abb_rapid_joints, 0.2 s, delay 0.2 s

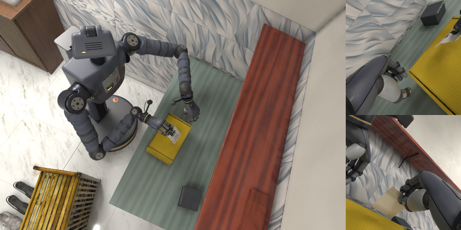R joints 38 22 -71 122 -50 -78 73, 533 -6 1023, 88 6 -47, 47 3 88, 0, tips 15 43 123, 22 55 125, 3 53 125, -13 52 121, -28 51 109. L joints 68 44 -64 109 52 -75 43, 579 148 981, 5 -2 -100, -96 29 -5, 24, tips 15 -27 124, 21 -66 125, 4 -67 125, -13 -67 122, -27 -69 109. Torso joints 680. Base. Camera 557 -409 2190, -5 39 -92, 82 54 18
T_ROB_R: MoveAbsJ [37.9,21.9,-70.9,121.9,-49.8,-77.9,72.8], vmax, fine, tool0;
T_ROB_R: g_MoveTo 0.0;
T_ROB_R: Set_thumb [15.1,43.4,123.4];
T_ROB_R: Set_index [21.7,54.9,124.8];
T_ROB_R: Set_middle [3.5,53.5,125.0];
T_ROB_R: Set_ring [-12.8,52.5,120.6];
T_ROB_R: Set_little [-27.8,51.1,109.2];
T_ROB_L: MoveAbsJ [68.3,44.4,-63.8,108.7,51.9,-74.7,42.6], vmax, fine, tool0;
T_ROB_L: g_MoveTo 24.3;
T_ROB_L: Set_thumb [15.1,-27.3,124.2];
T_ROB_L: Set_index [21.0,-66.4,125.2];
T_ROB_L: Set_middle [4.2,-66.8,125.2];
T_ROB_L: Set_ring [-12.7,-66.7,121.5];
T_ROB_L: Set_little [-27.1,-69.1,109.1];
Set_torso [679.9];
Set_base [0.0,0.0,0.0];

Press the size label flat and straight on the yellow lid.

T_ROB_R: MoveAbsJ [37.4,21.3,-71.4,121.9,-50.8,-78.4,72.5], vmax, fine, tool0;
T_ROB_R: Set_thumb [15.2,51.3,120.9];
T_ROB_R: Set_index [20.6,49.1,122.9];
T_ROB_R: Set_middle [3.9,49.0,122.7];
T_ROB_R: Set_ring [-12.8,52.6,120.7];
T_ROB_R: Set_little [-27.7,51.7,109.2];
T_ROB_L: MoveAbsJ [68.3,44.5,-63.8,108.7,51.9,-74.7,42.6], vmax, fine, tool0;
T_ROB_L: Set_thumb [15.2,-27.0,124.3];
T_ROB_L: Set_index [21.0,-66.6,125.3];
T_ROB_L: Set_ring [-12.7,-66.6,121.5];
T_ROB_L: Set_little [-27.3,-69.4,109.1];
Set_base [0.1,0.0,0.0];
